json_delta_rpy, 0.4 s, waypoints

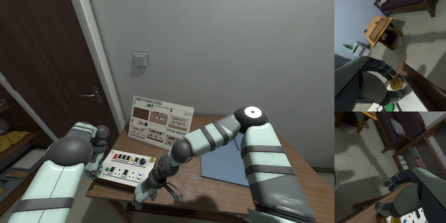R 301 16 880, -1 0 -100, -12 99 0, 35, tips 13 16 105, 20 63 106, 5 63 105, -8 34 55. L 494 241 847, 0 -1 -100, 87 -49 1, 31, tips 13 -18 104, 20 -61 105, 5 -61 105, -9 -34 55. Base. Camera 140 -23 1412, 78 -21 -59, -26 -97 0

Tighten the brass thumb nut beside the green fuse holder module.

{"right": {"position": {"x": 0.1, "y": 0.0, "z": 0.0}, "thumb": {"thumb_x": 0.3, "thumb_y": 0.2, "thumb_z": 0.0}, "index": {"index_x": 0.0, "index_y": 0.1, "index_z": 0.0}, "middle": {"middle_x": 0.0, "middle_y": 0.1, "middle_z": 0.0}, "ring": {"ring_x": 0.0, "ring_y": 0.1, "ring_z": -0.1}}, "left": {"position": {"x": -0.2, "y": 0.4, "z": -1.4}, "rotation": {"roll": 0.2, "pitch": 0.0, "yaw": 27.9}, "grip": 0.32, "thumb": {"thumb_x": 0.0, "thumb_y": -3.9, "thumb_z": 0.0}, "index": {"index_x": 0.0, "index_y": 4.0, "index_z": 0.0}, "middle": {"middle_x": 0.0, "middle_y": 4.0, "middle_z": 0.0}, "ring": {"ring_x": 0.0, "ring_y": 0.0, "ring_z": 0.2}}}
